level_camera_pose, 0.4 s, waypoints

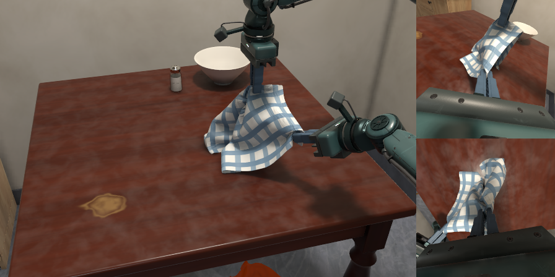R 109 482 929, 0 100 -2, -24 2 97, 7. L 199 541 800, -61 45 65, 73 0 68, 2. Camera 664, -1 56 83, 100 1 0
R527621482500600498476502597007 L550635450439545565573500568002

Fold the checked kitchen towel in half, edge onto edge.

R535631473501600498475502597006 L558646441436552556566500575004
